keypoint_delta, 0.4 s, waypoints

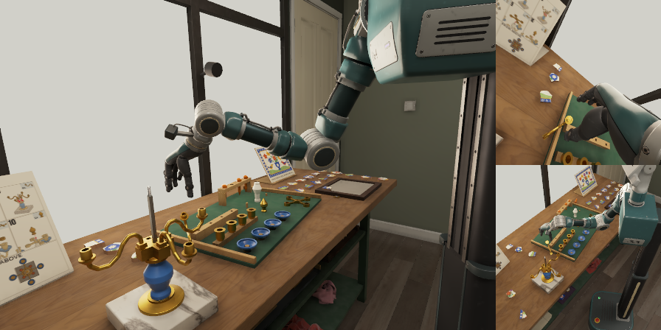R -196 199 722, -5 100 3, -81 -5 59, 72, tips 15 6 127, 19 90 128, 6 97 126, -12 97 122, -28 97 106. Base. Camera 399, -1 19 98, 100 4 0

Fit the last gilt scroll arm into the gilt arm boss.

R475487419509499487493500507t500490497i502509497m498500500r500501500l500501499 B500500500
